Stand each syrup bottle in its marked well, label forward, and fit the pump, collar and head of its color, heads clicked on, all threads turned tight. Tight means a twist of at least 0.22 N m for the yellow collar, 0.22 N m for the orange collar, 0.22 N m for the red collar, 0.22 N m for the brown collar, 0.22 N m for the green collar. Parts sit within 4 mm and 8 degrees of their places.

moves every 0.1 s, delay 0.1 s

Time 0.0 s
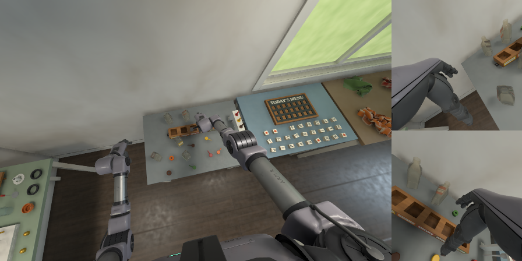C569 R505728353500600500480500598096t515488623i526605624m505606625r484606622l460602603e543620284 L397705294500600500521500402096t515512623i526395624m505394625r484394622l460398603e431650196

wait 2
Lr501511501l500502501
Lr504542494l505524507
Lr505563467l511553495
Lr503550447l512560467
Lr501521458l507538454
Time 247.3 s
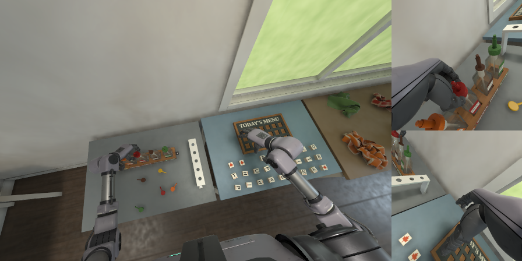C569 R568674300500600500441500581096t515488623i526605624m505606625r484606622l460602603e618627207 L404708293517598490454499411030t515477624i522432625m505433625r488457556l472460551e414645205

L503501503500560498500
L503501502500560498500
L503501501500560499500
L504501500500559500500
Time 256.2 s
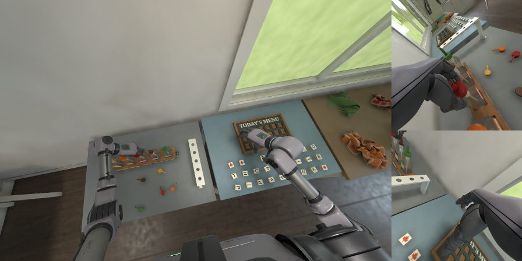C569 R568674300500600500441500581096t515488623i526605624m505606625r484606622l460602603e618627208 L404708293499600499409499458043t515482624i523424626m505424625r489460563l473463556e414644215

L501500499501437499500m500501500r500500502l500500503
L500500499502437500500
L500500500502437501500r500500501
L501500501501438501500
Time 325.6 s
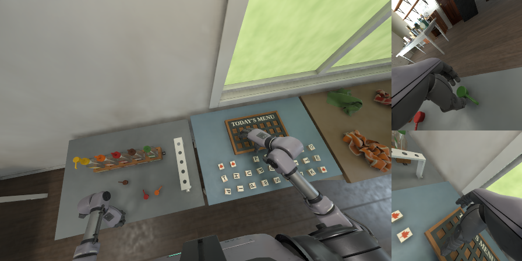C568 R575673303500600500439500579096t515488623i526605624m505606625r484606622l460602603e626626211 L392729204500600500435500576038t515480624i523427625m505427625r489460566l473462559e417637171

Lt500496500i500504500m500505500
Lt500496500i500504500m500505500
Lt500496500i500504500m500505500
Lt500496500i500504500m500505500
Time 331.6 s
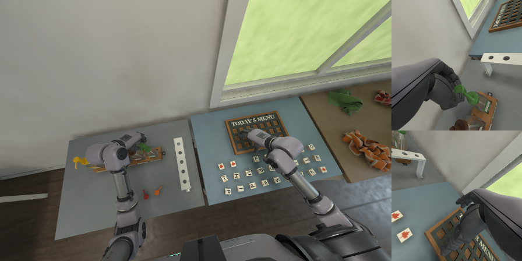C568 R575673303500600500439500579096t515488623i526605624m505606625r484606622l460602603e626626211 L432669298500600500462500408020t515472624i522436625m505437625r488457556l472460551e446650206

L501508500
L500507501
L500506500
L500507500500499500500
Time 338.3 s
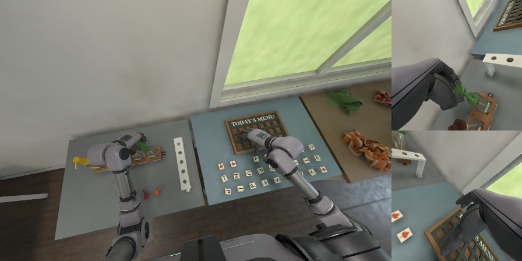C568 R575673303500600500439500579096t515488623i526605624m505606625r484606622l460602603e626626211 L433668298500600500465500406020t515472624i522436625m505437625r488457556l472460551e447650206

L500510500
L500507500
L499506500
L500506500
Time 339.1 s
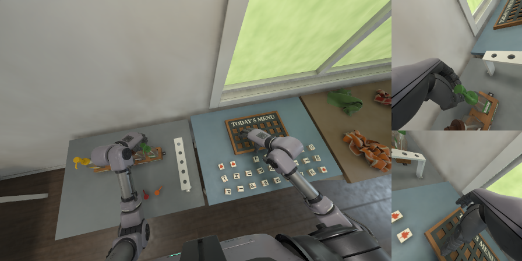C568 R575673303500600500439500579096t515488623i526605624m505606625r484606622l460602603e626626211 L432672298500600500465500406020t515472624i522436625m505437625r488457556l472460551e448651205

hold
L501506498
L501502498
L501496498
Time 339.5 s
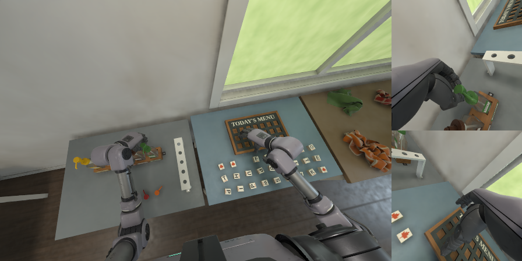C568 R575673303500600500439500579096t515488623i526605624m505606625r484606622l460602603e626626211 L432672298500600500465500406020t514472624i522436625m505437625r488457556l472460551e448651205

L500490499
L500488500
L500491501
L500496500
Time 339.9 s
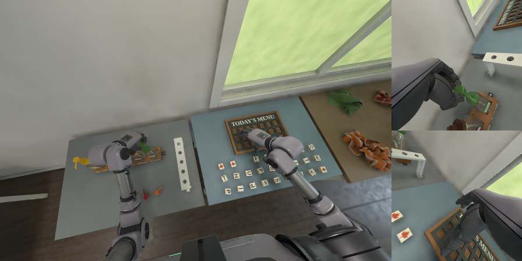C568 R575673303500600500439500579096t515488623i526605624m505606625r484606622l460602603e626626211 L432668298500600500465500406020t514472624i522436625m505437625r488457556l472460551e447650206

hold
hold
hold
L501503498
L501506497
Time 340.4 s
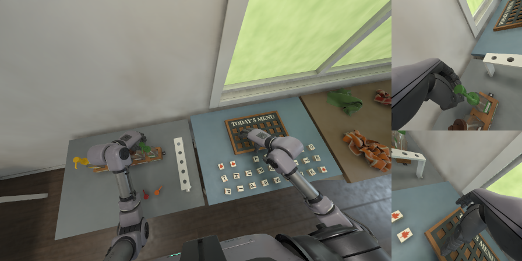C568 R575673303500600500439500579096t515488623i526605624m505606625r484606622l460602603e626626211 L432668298500600500465500406020t514472624i522436625m505437625r488457556l472460551e447650206

L501506497
L501505499
L500504501
L500505501
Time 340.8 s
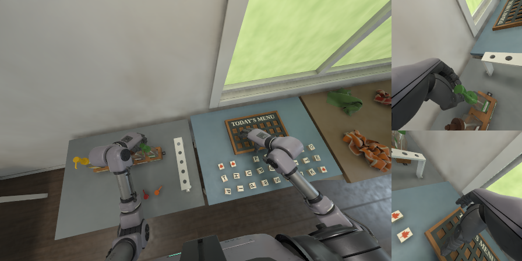C568 R575673303500600500439500579096t515488623i526605624m505606625r484606622l460602603e626626211 L433671297500600500465500406020t514472624i522436625m505437625r488457556l472460551e448651205

L500507500
L500508499
hold
hold
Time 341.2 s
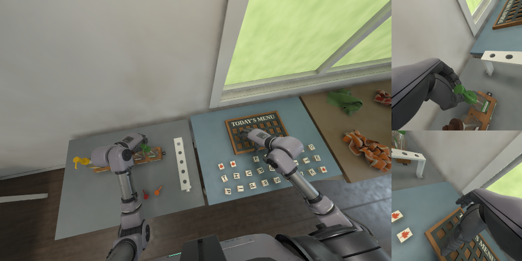C568 R575673303500600500439500579096t515488623i526605624m505606625r484606622l460602603e626626211 L433672297500600500465500406020t514472624i522436625m505437625r488457556l472460551e448651204

hold
L500508499500498500500
L500511499500496500500
L501513499
L501513499499498500500
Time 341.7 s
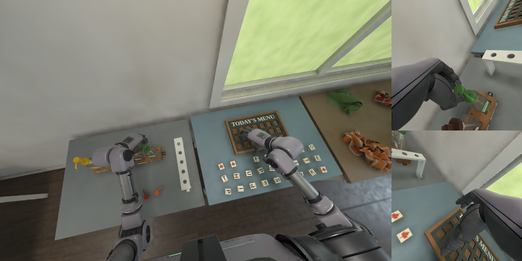C568 R575673303500600500439500579096t515488623i526605624m505606625r484606622l460602603e626626211 L432674297500600501468501405020t514472624i522436625m505437625r488457556l472460551e450651203

L501514498
hold
L502506497
L501500497
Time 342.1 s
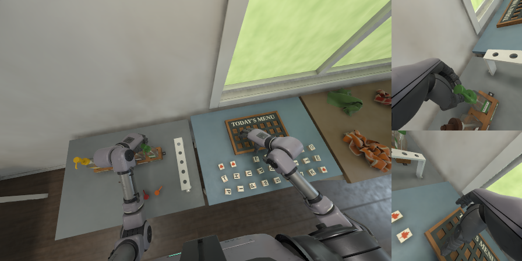C568 R575673303500600500439500579096t515488623i526605624m505606625r484606622l460602603e626626211 L432674298500600501469501405020t514472624i522437625m505438624r488457556l472460551e450651204

L501499498
hold
hold
hold
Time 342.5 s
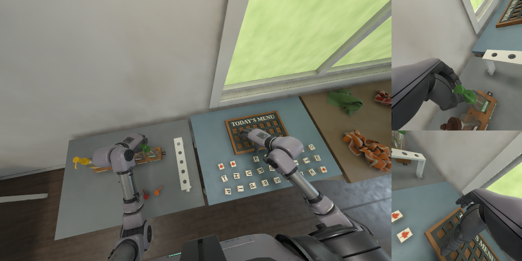C568 R575673303500600500439500579096t515488623i526605624m505606625r484606622l460602603e626626211 L433673297500600500469500405020t513472624i522437625m505438624r488457556l472460551e450651204

L500505500
L500509500
L500513499
L501516498
L501517497
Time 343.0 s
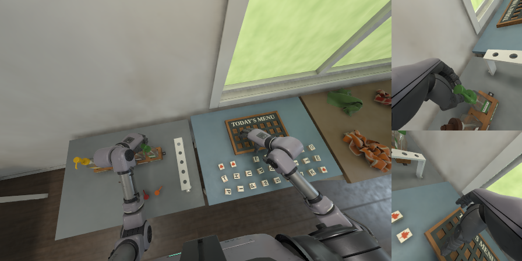C568 R575673303500600500439500579096t515488623i526605624m505606625r484606622l460602603e626626211 L432675298500600501469501405020t513472624i522437624m505438624r488457556l472460551e450651203

L501514497
L501504497
L501496497t511443461i498529486m500527484
L501495498
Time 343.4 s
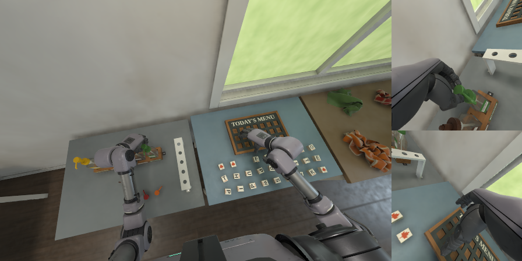C568 R575673303500600500439500579096t515488623i526605624m505606625r484606622l460602603e626626211 L433675297500600500469500405020t513473624i522437624m505438624r488457556l472460551e450651203

hold
hold
hold
L499500500t511452474i498523490m500523488
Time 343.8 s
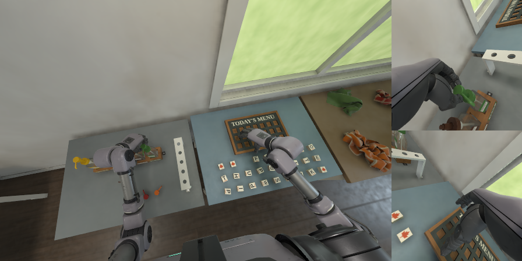C568 R575673303500600500439500579096t515488623i526605624m505606625r484606622l460602603e626626211 L433674297500600500469500405020t510472623i522437624m505437624r488457556l472460551e450651204

L499501500500499500500t504482496i499508498m500509497
L499500500500500500500t500501500i500499500m500501500
Lm500500499
L500497501500501500500t500500499m500500499
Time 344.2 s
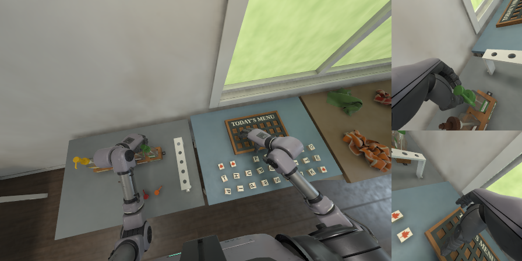C568 R575673303500600500439500579096t515488623i526605624m505606625r484606622l460602603e626626211 L433674297500600500469500405025t510475624i522435625m505435625r488457556l472460551e450651203

L500495501i500499499m500500499
L500491500t500501499i500498500m500498500
L499488498t502506500i501493500m500493500r500501503l500501502
L492482491t503508501i501489501m500490501r500502506l500501504
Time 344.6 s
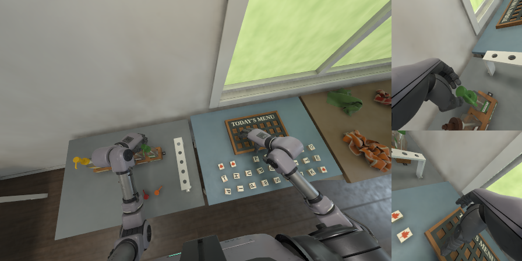C568 R575673303500600500439500579096t515488623i526605624m505606625r484606622l460602603e626626211 L433671297500600500469500405029t511477623i522432625m505433625r488457557l472460552e449651204

L483480482t503508501i501488501m500488501r500503507l500501504
L469490470t502507501i501490501m500491501r500502506l500501505
L460504460t502504500i500495500m500495500r500501504
L457514456t501502500i500499500l500501503
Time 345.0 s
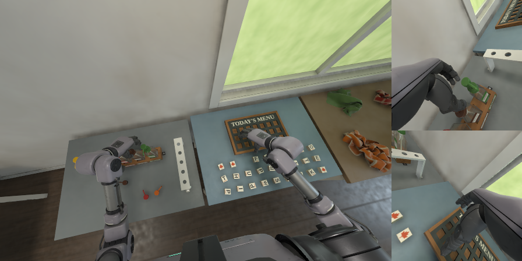C568 R575673303500600500439500579096t515488623i526605624m505606625r484606622l460602603e626626211 L422667286499600500469500405051t514486624i524419626m505421626r489460564l473461557e427646189

L457517455i500501500l500501502
L458518456r500500501
L458520457i500501500
L461526460
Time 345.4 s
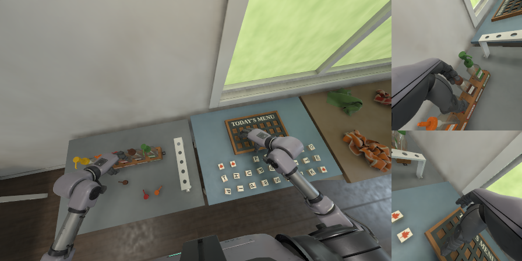C568 R575673303500600500439500579096t515488623i526605624m505606625r484606622l460602603e627625211 L405674267500600499469499405051t515486624i523420626m505420625r489460566l473462559e392612165

L465533465
L471543471
L476552476
L485558484501499500500
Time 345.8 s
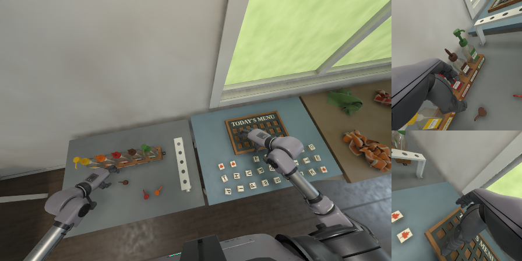C568 R575673303500600500439500579096t515488623i526605624m505606625r484606622l460602603e626626211 L392691254500600500469500405051t515486624i523421626m505420625r489460566l473462559e389604160

L490562488
L494562493
L496559496
L499543499
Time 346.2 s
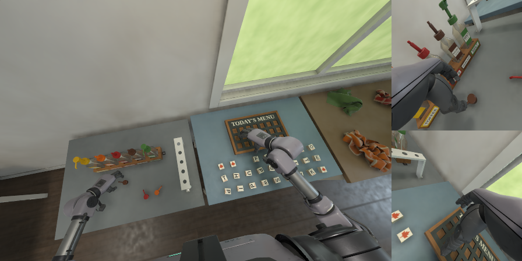C568 R575673303500600500439500579096t515488623i526605624m505606625r484606622l460602603e626626211 L389716251501600501470501405051t515486624i523421626m505420625r489460566l473462559e406627164

L499525500
L499511499
hold
hold
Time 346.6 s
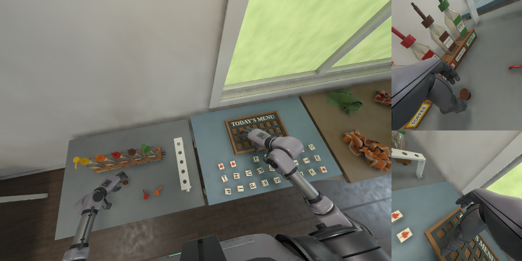C568 R575673303500600500439500579096t515488623i526605624m505606625r484606622l460602603e626626211 L389723250500600500470500405051t515486624i523421626m505420625r489460566l473462559e410631167

hold
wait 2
L499504500t500496500i500504500m500503500
L499509500t500495500i500505500m500505500
L500514501t500495500i500505500m500505500
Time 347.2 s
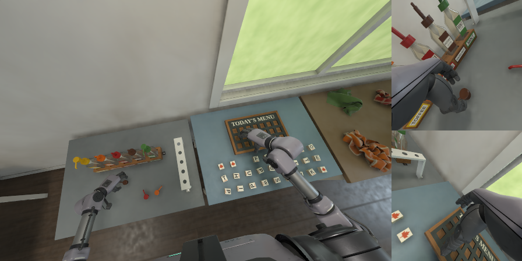C568 R575673303500600500439500579096t515488623i526605624m505606625r484606622l460602603e626626211 L389724250500600500470500405048t515484624i523423626m505422625r489460566l473462559e411632168

L500515501t500496500i499506500m500505500
L500513500t500496500i499506500m500505500
L500509500t500496500i499506500m500505500
L500505500t500496500i499506500m500505500
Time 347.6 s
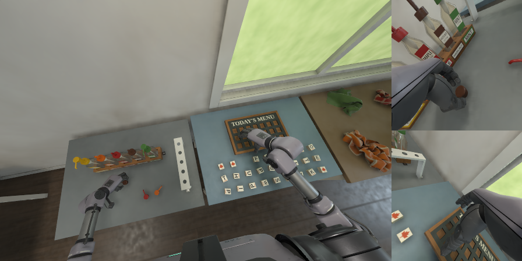C568 R575673303500600500439500579096t515488623i526605624m505606625r484606622l460602603e626626211 L389730250500600500470500405035t515479624i523430626m505429625r489460566l473462559e413635171

Lt500496500i499506500m500505500
Lt500496500i499506500m500505500
Lt500496500i499506500m500505500
Lt500501500i500501499m500505500
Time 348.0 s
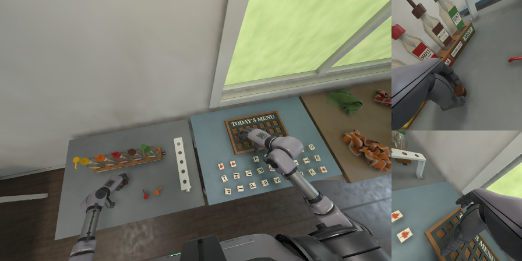C568 R575673303500600500439500579096t515488623i526605624m505606625r484606622l460602603e626626211 L389731250500600500470500405026t515476625i522436626m505435625r489460566l473462559e413635172

Lm500505500
Lt501487497i499509497m500505498
L500499500t504463487i498520494m500514493r500500498l500500498
L500496500t506451477i498526490m500519489r500500497
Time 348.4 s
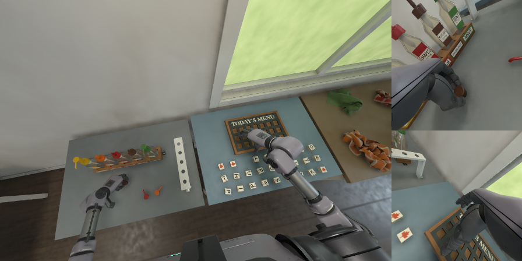C568 R575673303500600500439500579096t515488623i526605624m505606625r484606622l460602603e626626211 L389731250500600500470500405023t514476624i522438625m505438625r489460566l473462559e413635172

L500491500499499500500t506454477r500500497l500500497
L500482499499493500500i498526489m500521489r500500497
L500474499500487500500i498527488r500500497l500500498
L500471499500482500500t509453476i498529487m500523487r500500497l500500498
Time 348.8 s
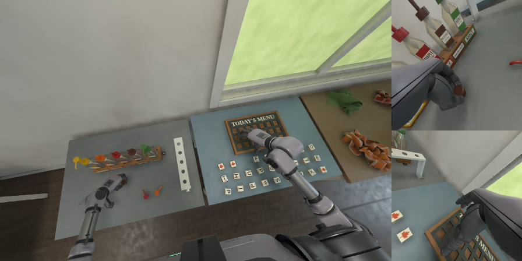C568 R575673303500600500439500579096t515488623i526605624m505606625r484606622l460602603e626626211 L389725250500600499476499403021t512473624i522438626m505437625r489460562l473462556e412632166

L500472500500479500500t511449470i497532484m500526484r500500497l500500498
L501472501500477500500t512445464i497534482m500528482r500499497l500499498
L501472500500477500500t512443462i497535481m500529482l500499498
L500471500500476500500r500499498l500499498
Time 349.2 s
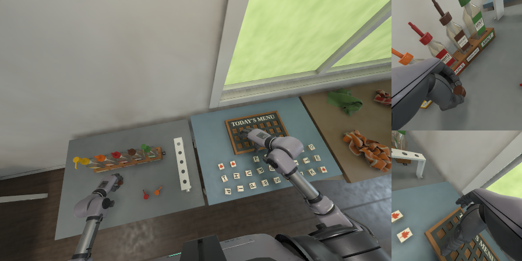C568 R575673303500600500439500579096t515488623i526605624m505606625r484606622l460602603e626626211 L389713250500600499505499400020t512473624i522438626m505438625r488459558l473462554e413628157

L500469500501475500500r500499498l500499498
L500465501501471501500
L500462500500468501500t516443461r500498499l500499499
L500458500500465500500
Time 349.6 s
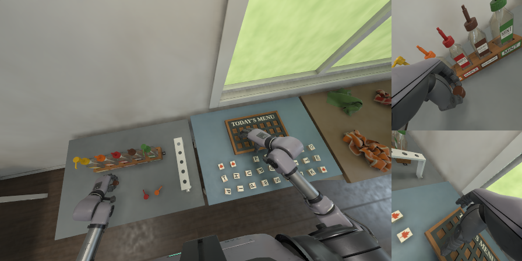C568 R575673303500600500439500579096t515488623i526605624m505606625r484606622l460602603e626626211 L389700250500600500541500409020t509473624i522439626m505438625r488458556l472461551e415625152

L499458500500466500500
L499466500500472500500
L500478500499481500500
L500490500499491500500
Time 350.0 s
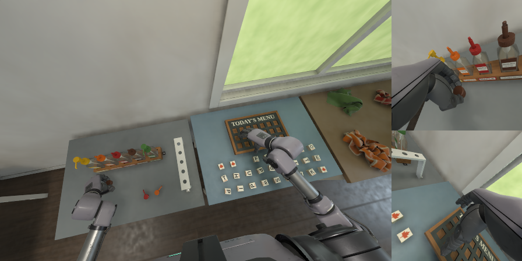C568 R575673303500600500439500579096t515488623i526605624m505606625r484606622l460602603e626626211 L389685250500600501575500434020t511474624i522439626m505438625r488457556l472460551e415626153

hold
hold
hold
Lt516442461 B501499500
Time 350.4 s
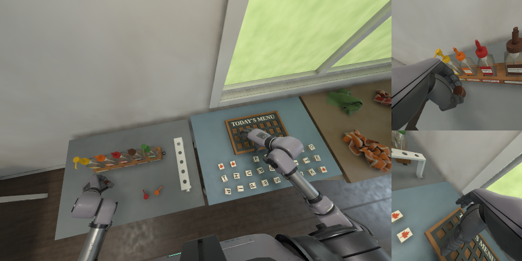C568 R575673303500600500439500579096t515488623i526605624m505606625r484606622l460602603e626626211 L389683250500600500578500438020t511474624i522439626m505438625r488457556l472460551e416627153

B504491500
L500500500 B511478500
Lt509441460m500524485 B518463500
B522455500
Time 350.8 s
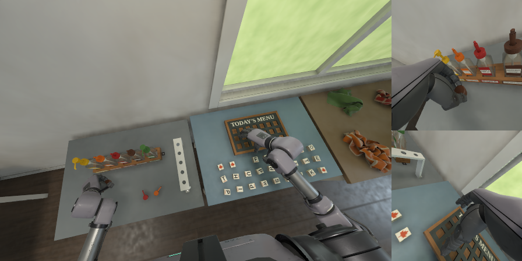C569 R573673300500600500440500580096t515488623i526605624m505606625r484606622l460602603e626626210 L386683250500600500577500436019t522475625i522439626m505443623r488457556l472460551e414627155

L502501502500499500500t504441460i497535480m500521487 B522455500
B518464500
B511478500
L497499498
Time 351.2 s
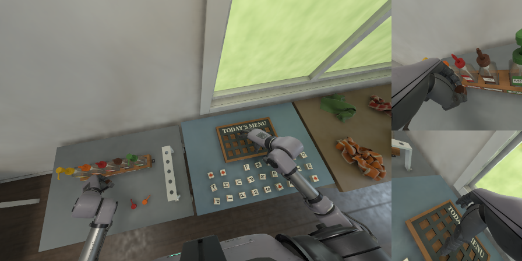C569 R573673302500600500440500580096t515488623i526605624m505606625r484606622l460602603e623626210 L386684252500600500578500437020t519475624i522439626m505442624r488457556l472460551e412628154

hold
hold
hold
hold
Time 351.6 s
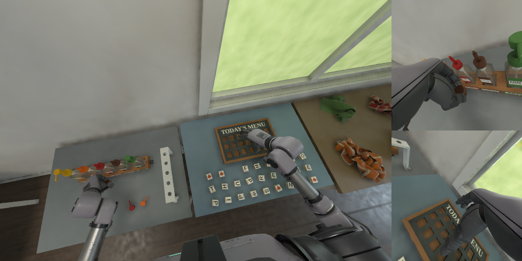C569 R567676295500600500441500581096t515488623i526605624m505606625r484606622l460602603e616629203 L380686247500600500577500436020t518475624i522439626m505441624r488457556l472460551e405630150

Lt506441460m500523486
hold
hold
L500491501500495500500t513443462m500528484
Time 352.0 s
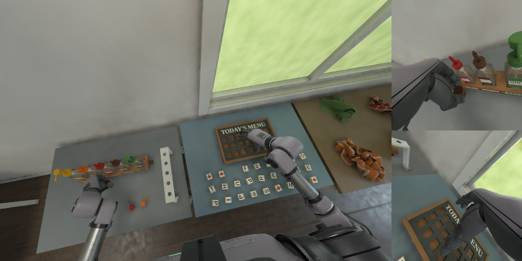C569 R567676295500600500441500581096t515488623i526605624m505606625r484606622l460602603e617629203 L380686248500600500577500436020t509473624i522440626m505438625r488457556l472460551e405630150

L500480504500489500500t517448469i497531484m500527485l500499499
L501466518500480500500t520453476i498526487m500525487r500500499
L503461533500472500500t520449471i498529485m500527485
L506471550500467500500t518445465i497533482m500529483
